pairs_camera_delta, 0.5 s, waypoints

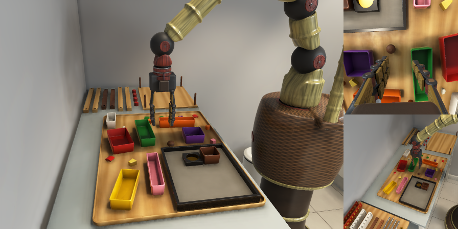R -35 20 1006, -1 92 39, -98 6 -17, 52. Base. Camera 1379, 3 -92 -39

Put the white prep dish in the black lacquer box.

position x=-147 y=-41 z=+103 rotation rx=+0.5 ry=+0.3 rz=+0.6 | base forward=+0 left=+0 turn_left=+0.0
